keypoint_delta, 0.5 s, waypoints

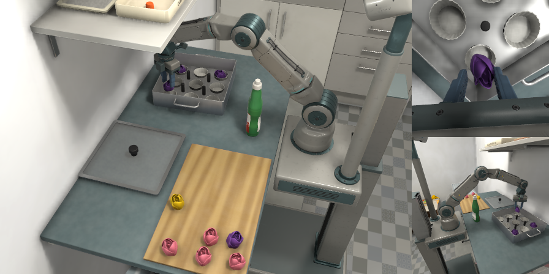R -161 1046 1385, -1 100 1, 70 1 -72, 40. Base. Camera 2118, 0 70 71, 100 0 0

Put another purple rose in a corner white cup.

R500550500503500497497500503 B500500500
